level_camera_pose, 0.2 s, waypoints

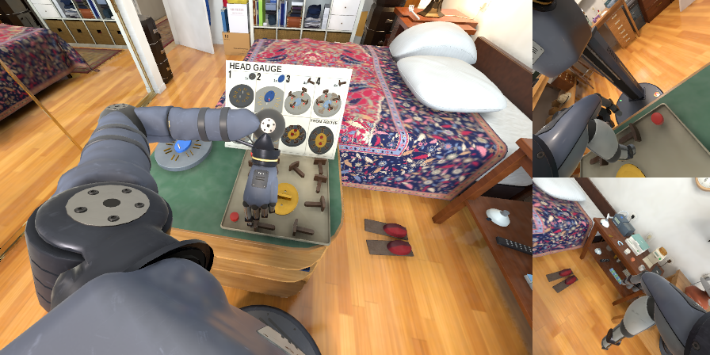R 476 259 163, 0 100 0, 97 0 23, 96, tips 15 -12 123, 21 106 124, 4 106 125, -13 107 122, -28 104 102. L -30 472 279, 0 100 1, 19 0 98, 40, tips 15 -9 124, 15 -84 126, 6 -44 74, -10 -41 66, -21 -39 59. Base. Camera 553, 0 77 64, 100 0 0
R619565291500600500597500523096t500500500i500500500m500500500r500500500l500500500 L493618320500600501519500598040t500500500i500500500m500500500r500500500l500500500 B500500500

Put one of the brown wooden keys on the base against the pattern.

L493622319500600500521500598040i500501500r500500499
